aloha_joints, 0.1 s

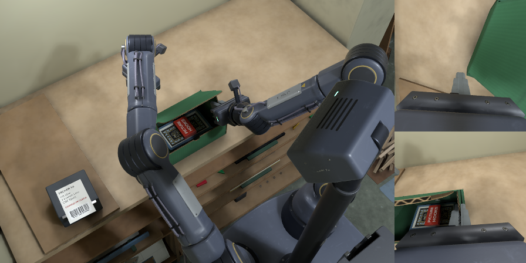R joints -24 18 5 130 -112 40 121, 481 -104 121, 81 -2 -59, -4 -100 -3, 2. L joints -11 51 25 50 -42 89 -48, 612 81 166, 11 5 -99, -97 -20 -12, 0. Torso joints 424. Base. Camera -172 426 1239, 45 -32 -83, -58 -81 -1
[-0.188, 0.884, 0.437, 0.873, -0.735, 1.546, -0.833, 0.00, -0.418, 0.318, 0.086, 2.266, -1.950, 0.692, 2.116, 0.02, 0.424, 0.000, 0.000, 0.000]

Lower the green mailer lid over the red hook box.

[-0.225, 1.008, 0.461, 0.707, -0.714, 1.637, -0.989, 0.03, -0.414, 0.317, 0.086, 2.267, -1.954, 0.685, 2.122, 0.03, 0.424, 0.000, 0.000, 0.000]
